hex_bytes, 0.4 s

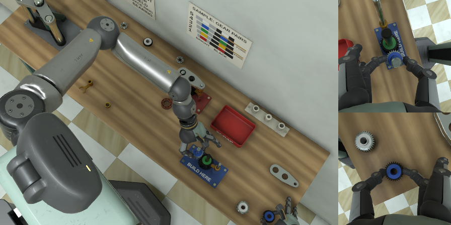R 372 1428 104, -24 88 40, 86 0 51, 36, tips 0 -29 145, 23 94 137, 0 24 146, -23 97 134. L 104 1340 330, 24 88 -41, -86 0 -50, 33, tips 0 27 144, 23 -78 145, 0 -24 146, -23 -78 145. Base. Camera 1448, 0 94 34, 100 0 0

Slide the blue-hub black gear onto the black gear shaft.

8978066EC800800800D538007AA8228007AA83180087583480079A84D800800800800800800DAE800800800800800800800800800800800800800800800
